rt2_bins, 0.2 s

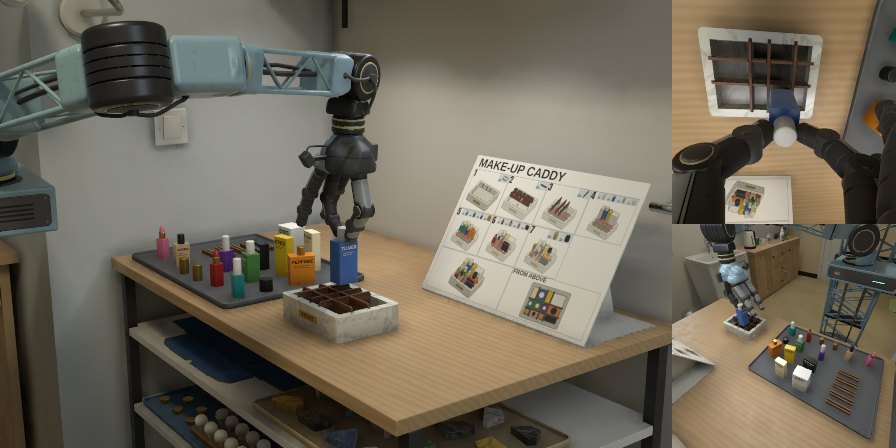R 646 -304 170, -1 6 -100, -9 99 6, 18, tips 0 -21 176, 30 98 176, 0 20 177, -30 106 172. Camera -156 -1680 544, 48 85 -22, 87 -50 -1

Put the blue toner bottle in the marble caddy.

0 129 128 125 128 128 130 249 128 128 128 128 128 128 128 128 128 128 128 128
